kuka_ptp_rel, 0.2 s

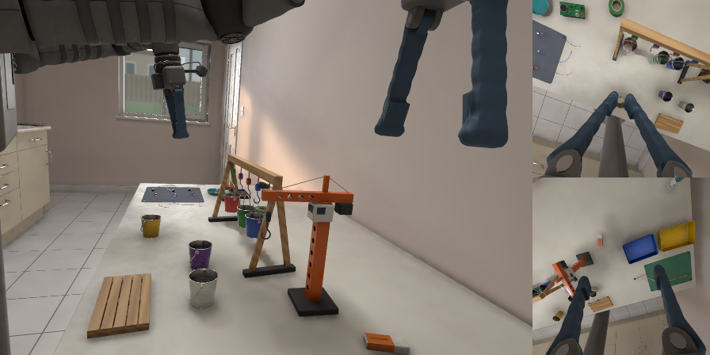R joints 100 6 77 77 34 132 76, 451 -624 1120, -1 1 -100, -49 -87 0, 124. L joints 111 25 -97 116 -111 95 -123, 446 18 1066, 18 -7 -98, -8 -100 6, 13. Camera 151 -777 1114, 59 79 -18, 81 -58 8

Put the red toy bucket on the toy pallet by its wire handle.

R: PTP_REL {A1 -0.21, A2 2.26, A3 -0.48, A4 -2.62, A5 0.65, A6 0.48, A7 1.25}
L: PTP_REL {A1 -1.84, A2 -0.70, A3 -1.19, A4 1.50, A5 -6.57, A6 -1.93, A7 10.44}
